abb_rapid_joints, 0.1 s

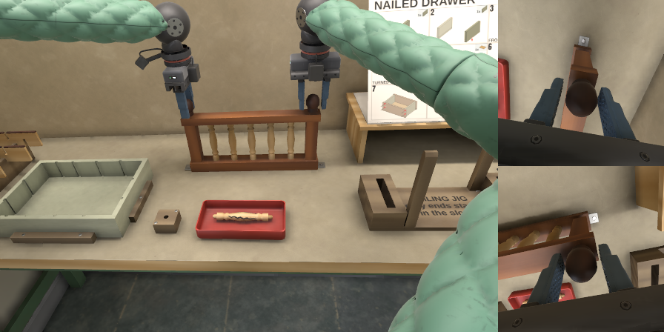R joints 97 37 -86 79 94 -98 -148, 916 -219 992, 1 0 -100, 18 -98 0, 43. L joints 120 25 -120 86 118 -78 149, 859 96 991, 0 0 -100, 99 14 0, 43. Torso joints 511. Camera 155 -271 1360, 77 24 -59, 24 -97 -7
T_ROB_R: MoveAbsJ [97.1,36.9,-86.3,78.7,94.3,-98.0,-147.8], vmax, fine, tool0;
T_ROB_R: g_MoveTo 43.1;
T_ROB_L: MoveAbsJ [119.5,24.8,-119.8,85.7,117.7,-77.7,148.8], vmax, fine, tool0;
T_ROB_L: g_MoveTo 43.3;
Set_torso [511.2];

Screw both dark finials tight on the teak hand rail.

T_ROB_R: MoveAbsJ [96.7,36.9,-85.6,78.7,93.9,-98.5,-158.3], vmax, fine, tool0;
T_ROB_R: g_MoveTo 20.1;
T_ROB_L: MoveAbsJ [120.0,24.6,-120.5,85.6,118.5,-77.4,158.6], vmax, fine, tool0;
T_ROB_L: g_MoveTo 20.3;
